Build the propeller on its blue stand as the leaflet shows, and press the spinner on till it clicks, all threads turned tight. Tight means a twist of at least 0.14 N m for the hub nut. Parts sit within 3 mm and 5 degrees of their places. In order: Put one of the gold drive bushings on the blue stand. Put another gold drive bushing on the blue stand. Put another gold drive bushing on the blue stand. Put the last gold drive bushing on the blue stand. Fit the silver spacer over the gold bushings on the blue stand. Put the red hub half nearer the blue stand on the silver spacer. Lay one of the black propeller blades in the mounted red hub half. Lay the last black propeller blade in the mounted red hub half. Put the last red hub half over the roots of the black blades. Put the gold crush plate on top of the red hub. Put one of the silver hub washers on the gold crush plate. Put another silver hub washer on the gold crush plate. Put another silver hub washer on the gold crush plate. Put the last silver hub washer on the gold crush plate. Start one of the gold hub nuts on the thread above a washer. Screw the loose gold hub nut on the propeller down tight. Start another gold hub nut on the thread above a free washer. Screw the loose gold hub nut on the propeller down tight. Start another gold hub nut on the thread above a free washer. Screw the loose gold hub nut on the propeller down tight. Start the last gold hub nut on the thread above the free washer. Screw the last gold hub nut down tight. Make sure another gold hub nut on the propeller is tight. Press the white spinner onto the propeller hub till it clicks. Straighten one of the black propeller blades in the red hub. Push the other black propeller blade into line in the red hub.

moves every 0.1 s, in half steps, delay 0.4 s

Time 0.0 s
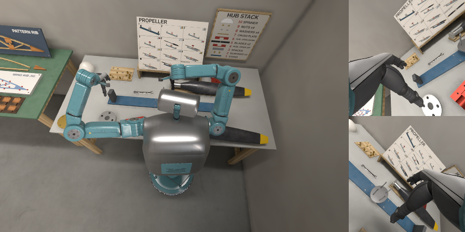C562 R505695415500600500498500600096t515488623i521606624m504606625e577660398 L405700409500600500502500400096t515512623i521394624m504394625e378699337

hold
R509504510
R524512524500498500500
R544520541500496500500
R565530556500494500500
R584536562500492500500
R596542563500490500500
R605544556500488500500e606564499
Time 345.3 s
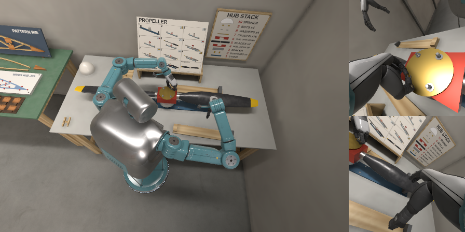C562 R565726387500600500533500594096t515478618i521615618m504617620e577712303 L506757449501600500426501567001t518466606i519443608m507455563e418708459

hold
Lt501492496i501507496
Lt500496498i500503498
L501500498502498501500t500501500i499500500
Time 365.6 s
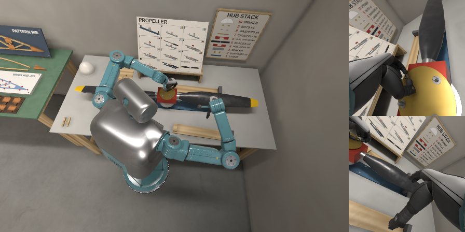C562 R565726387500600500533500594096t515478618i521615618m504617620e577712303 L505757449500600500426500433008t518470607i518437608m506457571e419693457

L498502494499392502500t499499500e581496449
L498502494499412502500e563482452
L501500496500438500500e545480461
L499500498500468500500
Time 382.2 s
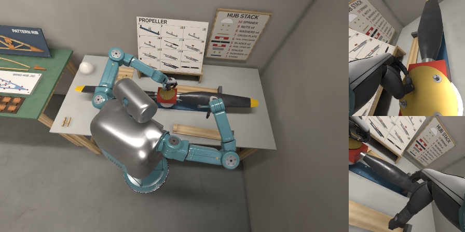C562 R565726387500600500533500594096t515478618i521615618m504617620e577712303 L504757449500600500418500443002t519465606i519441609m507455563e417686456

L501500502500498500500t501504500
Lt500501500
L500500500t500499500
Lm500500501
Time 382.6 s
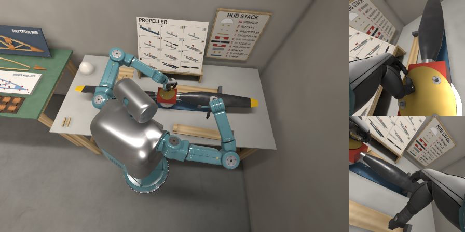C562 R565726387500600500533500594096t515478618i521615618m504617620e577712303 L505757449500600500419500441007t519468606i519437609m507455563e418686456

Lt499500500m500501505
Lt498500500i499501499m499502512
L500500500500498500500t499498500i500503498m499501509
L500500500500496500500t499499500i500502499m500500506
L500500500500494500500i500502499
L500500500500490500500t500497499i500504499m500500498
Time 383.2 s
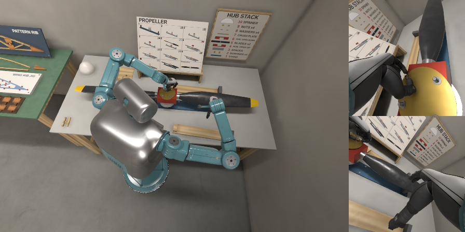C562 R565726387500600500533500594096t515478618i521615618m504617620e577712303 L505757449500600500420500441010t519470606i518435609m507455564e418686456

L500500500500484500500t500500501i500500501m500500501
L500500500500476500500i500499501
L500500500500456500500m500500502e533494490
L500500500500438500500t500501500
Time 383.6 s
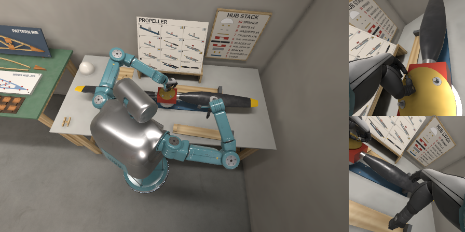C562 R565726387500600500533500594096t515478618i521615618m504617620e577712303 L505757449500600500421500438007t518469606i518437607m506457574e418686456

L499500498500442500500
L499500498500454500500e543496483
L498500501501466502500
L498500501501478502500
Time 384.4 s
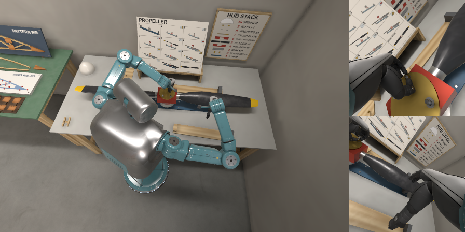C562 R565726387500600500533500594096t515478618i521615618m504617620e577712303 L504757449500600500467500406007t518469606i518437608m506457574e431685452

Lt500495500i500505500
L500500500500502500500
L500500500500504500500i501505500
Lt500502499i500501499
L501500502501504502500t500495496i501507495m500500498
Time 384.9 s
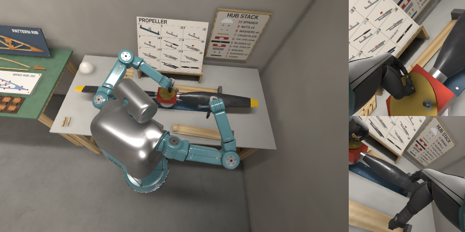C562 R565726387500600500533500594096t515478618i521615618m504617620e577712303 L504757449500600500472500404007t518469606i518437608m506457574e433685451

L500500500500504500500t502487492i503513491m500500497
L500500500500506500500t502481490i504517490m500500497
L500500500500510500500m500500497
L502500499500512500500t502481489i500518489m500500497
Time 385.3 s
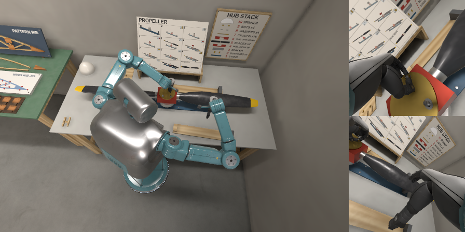C562 R565726387500600500533500594096t515478618i521615618m504617620e577712303 L504757449500600500470500405004t518467606i518441608m506457574e432685451

L498502501500512500500m500500497
L498502501500508500500m500500497
Lt503482489i504517489m500500497
Lt503480488i504518488m500500497
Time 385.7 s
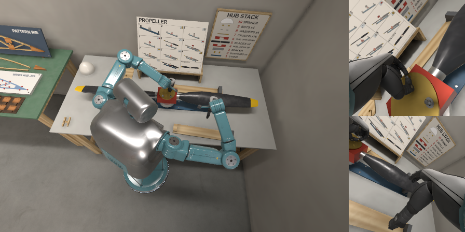C562 R566726387500600500533500594096t515478618i521615618m504617620e577712303 L505757449500600500464500407002t517466606i518441608m506457570e431685452

Lm500500497
L498502501500506500500
L496502499500528500500m500499498
L496502499500546500500e457500515
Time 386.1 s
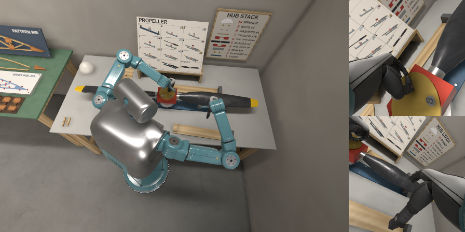C562 R565726387500600500533500594096t515478618i521615618m504617620e577712303 L505757449500600500460500408002t518466607i518441608m506457567e430685452

L495502497500536500500
hold
hold
hold
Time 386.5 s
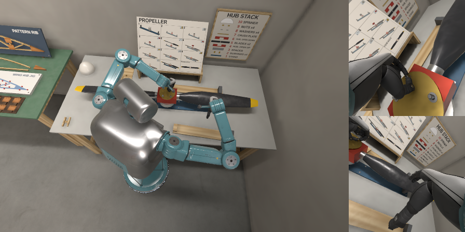C562 R566726387500600500533500594096t515478618i521615618m504617620e577712303 L504757449500600501452500412002t519466607i518441608m506456564e427686453

L498502499498528501500
L498502499498550501500
L498502499500538500500e475498506
L499502498500516500500t499483489i504519487m500499499
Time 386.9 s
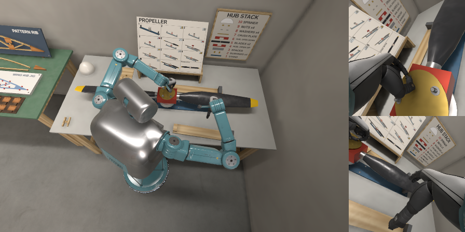C562 R566726387500600500533500594096t515478618i521615618m504617620e577712303 L504756449500600501439501421002t520465607i518441608m506456563e424685454

hold
hold
L501502496500520500500
L503502495500536500500
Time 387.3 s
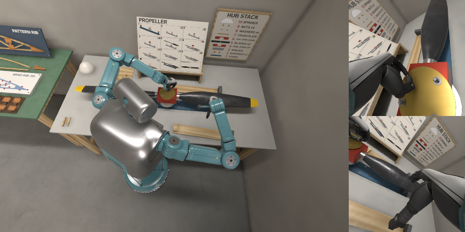C562 R565726387500600500533500594096t515478618i521615618m504617620e577712303 L504756449500600501422500438001t521464606i518441609m506456563e418686456

L503502495500526500500
L501502496500510500500
hold
hold
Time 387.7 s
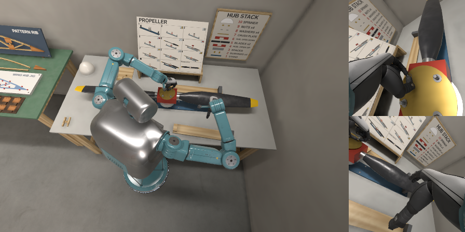C562 R565726387500600500533500594096t515478618i521615618m504617620e577712303 L504756449500600501418500442001t521464606i518441609m506455562e417686456

L501502496498520501500
L503502495498536501500
L501502496500528500500
hold
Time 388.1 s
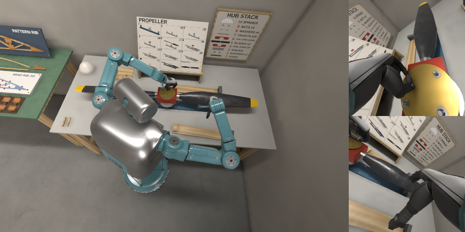C562 R565726387500600500533500594096t515478618i521615618m504617620e577712303 L504756449500600501412500452001t521464606i518441609m506455562e415686456

hold
hold
L501502496500522500500t498484490i504520486
L501502496500538500500
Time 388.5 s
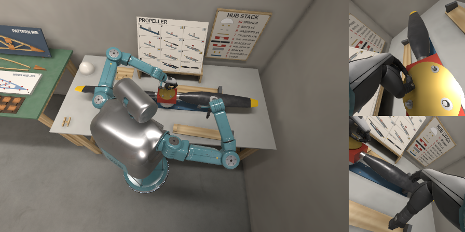C562 R565726387500600500533500594096t515478618i521615618m504617620e577712303 L504756449500600501405500468001t521464606i518441609m506455562e413687457

L501502496499528498500
hold
hold
hold
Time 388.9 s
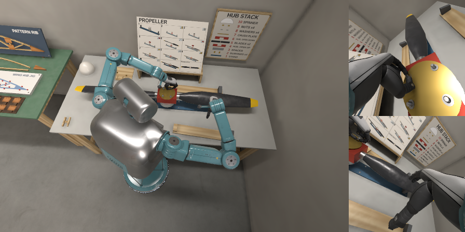C562 R565726387500600500533500594096t515478618i521615618m504617620e577712303 L504756449500600501403500477001t520464606i518441609m506455562e412687457

hold
hold
hold
hold
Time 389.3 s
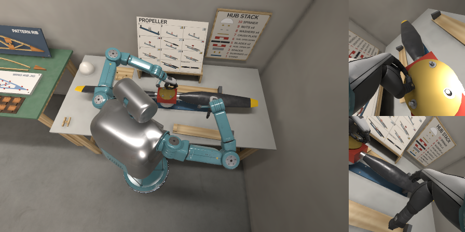C562 R565726387500600500533500594096t515478618i521615618m504617620e577712303 L504756449501600501401501485001t520464606i518441609m506455562e411688457

hold
L499502496501520502500
L499502496501536502500
L499502498500528500500e499510502
hold
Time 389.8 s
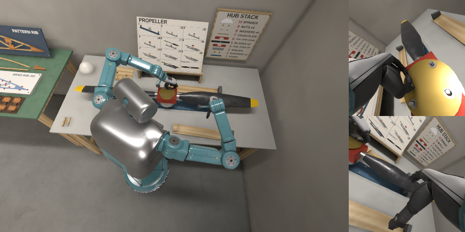C562 R565726387500600500533500594096t515478618i521615618m504617620e577712303 L504756449501600501401501485001t520464606i518441609m506455562e411688457

L499502496500504500500
hold
hold
L499504498500520500500
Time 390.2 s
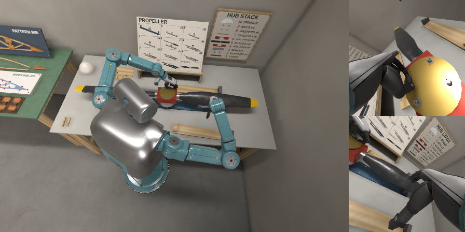C562 R565726387500600500533500594096t515478618i521615618m504617620e577712303 L505756449500600501400500502001t520464606i518441609m506455562e411690458

L499504498500538500500
L499504498500530500500
Lt497484490i505520485
hold
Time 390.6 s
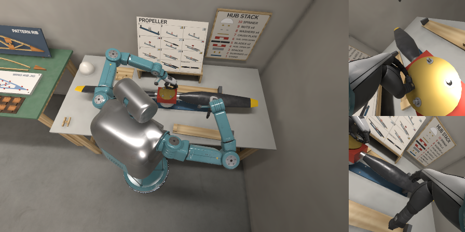C562 R565726387500600500533500594096t515478618i521615618m504617620e577712303 L505756449500600501400500504001t520464606i518441609m506455562e411690458

hold
L501504498500498500500t498488493i504516489
L504504499501496502500t498496498i501506497
L504504499501496502500t500501500i500499500
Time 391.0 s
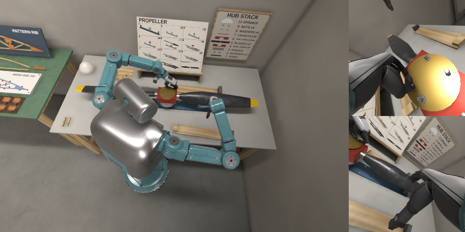C562 R565726387500600500533500594096t515478618i521615618m504617620e577712303 L505756449501600501402501520002t521465606i518441609m506455562e411694459

L502504499500496500500t500501500i500498500
Lt500502500i499497500
L502500499500498500500t500503501i499497500
Lt500505501i500495500m500501502
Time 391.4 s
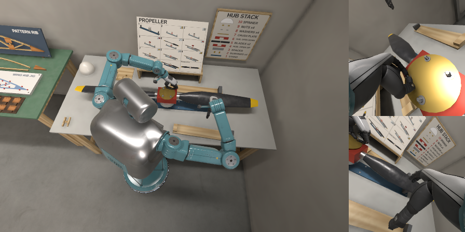C562 R565726387500600500533500594096t515478618i521615618m504617620e577712303 L505756449500600501401500517002t521466606i518442608m506455562e411693458

Lt498505502m500501505
Lt498502500m500501506
Lt498500499m500500506
Lm500500506
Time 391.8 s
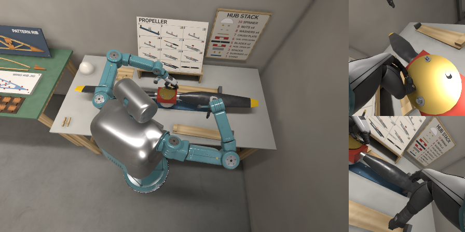C562 R565726387500600500533500594096t515478618i521615618m504617620e577712303 L505757449500600501401500515007t521468607i518438608m506455562e412693458

Lt499499499i500501499m500501505
L500496500t499502500i499499499
L500478500t499502500m500500502
L498458501e493476496
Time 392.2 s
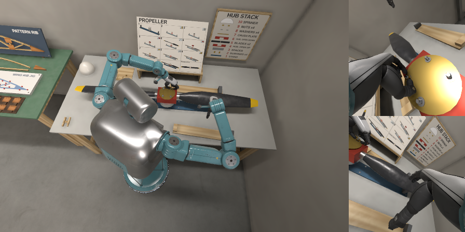C562 R565726387500600500533500594096t515478618i521615618m504617620e577712303 L505757449500600501401500515011t519471607i518435608m506456569e412693458

L496450501500498500500e490470495
L491454505
L468468520498494501500
L442486536500490500500
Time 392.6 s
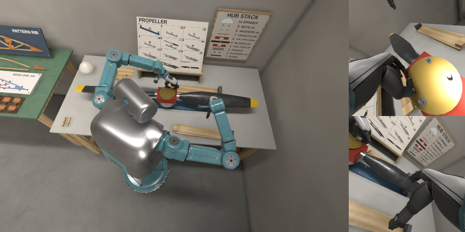C562 R565726387500600500533500594096t515478618i521615618m504617620e577712303 L505754449500600501401500515012t518473606i517434607m506457574e412692458

L416500553500482500500e415504501
L398512562500476500500e401508490
L391520566500472500500e393514486
L389524569500470500500e396520479
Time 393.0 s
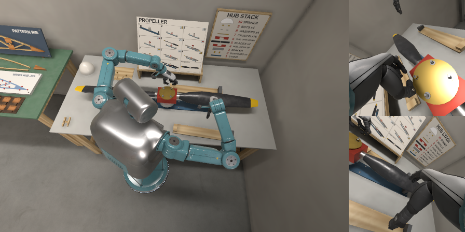C562 R566726387500600500533500594096t515478618i521615618m504617620e577712303 L500745452500600500401500512013t517473606i517434607m506456574e407688458

L389528569499466502500e403526475
L389528569499464502500e411528468
L389530567501462502500e416528465
L391532568500458500500e424528462
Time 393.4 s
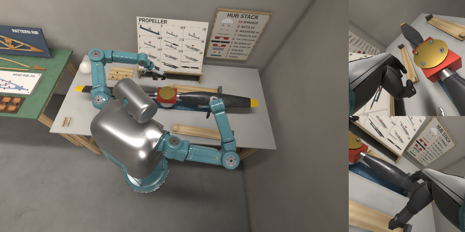C562 R565726387500600500533500594096t515478618i521615618m504617620e577712303 L482747463501600501400501496013t517473606i517434607m506456574e386689456

L391534568500458500500
L391534568501458502500
L391534566501458502500
L391536566501458502500
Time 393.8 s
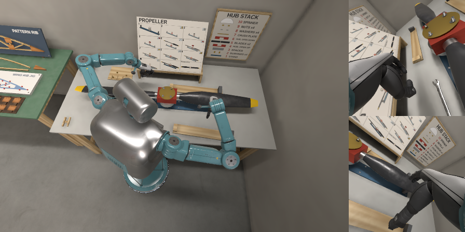C562 R565726387500600500533500594096t515478618i521615618m504617620e577712303 L454754480500600500406500466013t517473606i517434607m506456574e366695449

L391538568501458502500
L391540568501460502500
L392540566501462502500
L392542566502464499500
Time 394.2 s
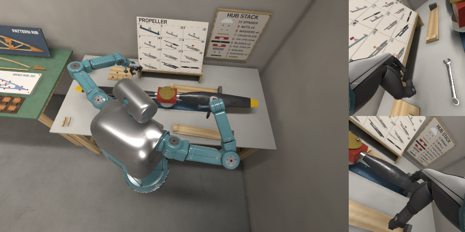C562 R565726387500600500533500594096t515478618i521615618m504617620e577712303 L431762494500600500421500438013t517473606i517434607m506456574e353702441

L394546565502466499500
L396550565501470502500
L405552560501476502500
L418552552502480501500
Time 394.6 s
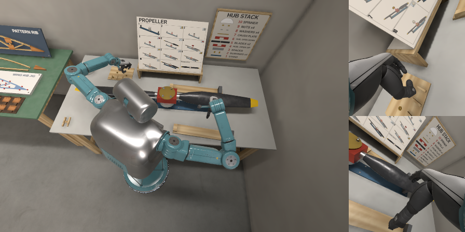C562 R565726387500600500533500594096t515478618i521615618m504617620e577712303 L407771509500600500443500418013t517473606i517434607m506456574e348706436

L442550536502486501500
L467542522501492502500
L486524510500496500500
hold
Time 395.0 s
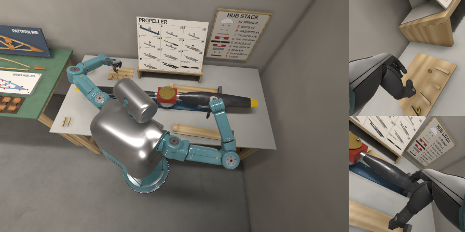C562 R565726387500600500533500594096t515478618i521615618m504617620e577712303 L385781522500600500461500408013t517473606i517434607m506456574e349707437

hold
hold
L501510502500490500500
L499522502500478500500
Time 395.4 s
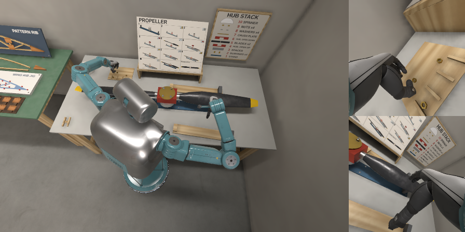C562 R565726387500600500533500594096t515478618i521615618m504617620e577712303 L379789526500600500466500406013t517473606i517434607m506456574e353709441

L501534504500476500500
L501540502500480500500
L499538502502488501500
L498528501
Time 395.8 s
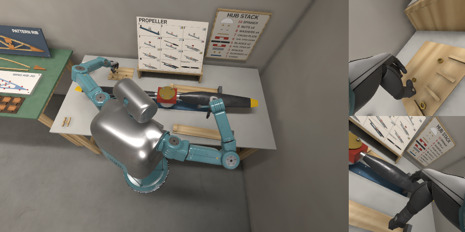C562 R565726387500600500533500594096t515478618i521615618m504617620e577712303 L379789526500600500469500405013t517473606i517434607m506456574e353709441

L500516500500498500500
hold
hold
Li500499501
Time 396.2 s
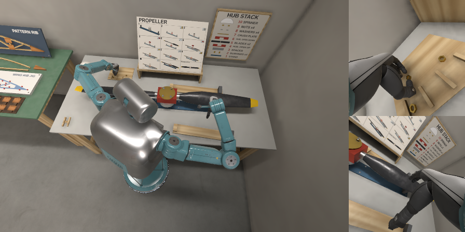C562 R565726387500600500533500594096t515478618i521615618m504617620e577712303 L378797526500600500483500401013t517473606i517434607m506456574e357711444

Lt500498500i500502501
Lt500495501i500504501
hold
Li500504500
Li501504500
Lt501498500i501504501
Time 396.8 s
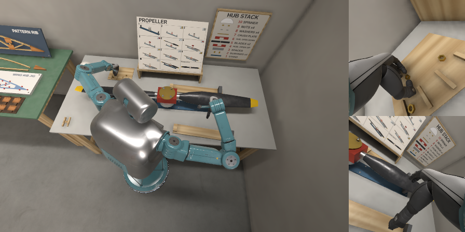C562 R565726387500600500533500594096t515478618i521615618m504617620e577712303 L378798527500600501484501401012t517473606i517434607m506456574e357712444

Lt501498500i501504501
Lt500497500i500504501
Lt500501500i499500500
L499506496t500499499i500502499m500500499
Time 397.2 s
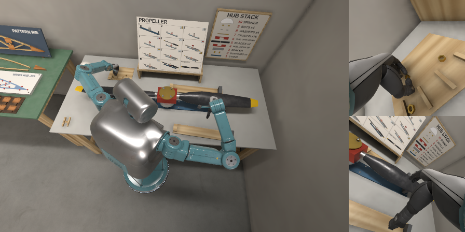C562 R565726387500600500533500594096t515478618i521615618m504617620e577712303 L379798527500600501484501401006t517468606i518439607m506456574e357712444

Lt501496497i501504497m500500497
Lt501494497i501506497
Lm500500497
Lt500494498i501507498m500500497
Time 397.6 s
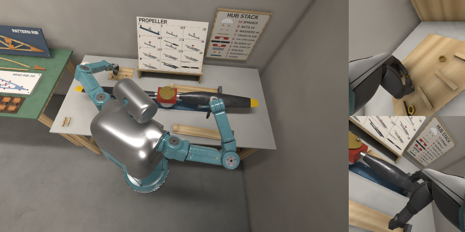C562 R565726387500600500533500594096t515478618i521615618m504617620e577712303 L379798527500600501484501401003t517467607i519442608m506456574e357712444

Lm500500497
Lm500500497
Lm500500497
hold
